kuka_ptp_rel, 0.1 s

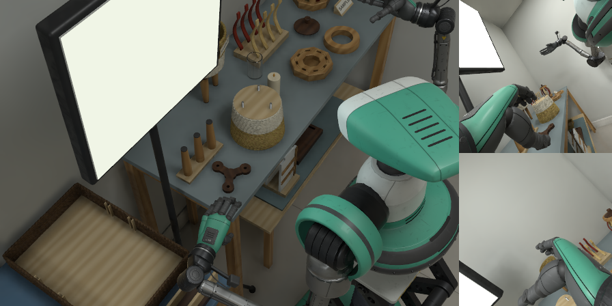R joints 17 39 56 131 -91 73 -106, 367 -356 522, 51 86 2, 85 -50 17, 96, tips 15 -12 123, 21 106 124, 4 106 125, -13 107 122, -28 104 102. L joints -6 14 36 120 111 -97 -60, 330 235 178, 21 -74 -64, -25 59 -77, 78, tips 15 0 124, 21 -93 125, 4 -93 125, -12 -94 122, -28 -95 107. Torso joints 275. Base. Camera -257 810 1506, 44 -44 -78, -74 -67 -4

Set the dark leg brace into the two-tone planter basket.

R: PTP_REL {A1 -0.02, A2 -0.06, A3 0.09, A4 -0.08, A5 0.08, A6 0.07, A7 -0.12}
L: PTP_REL {A1 -0.01, A2 -0.02, A3 -0.05, A4 0.07, A5 -0.06, A6 0.05, A7 0.03}
L: GRIP(78.1)
SET_base({forward 16.8, left -6.5, turn_left -0.29})
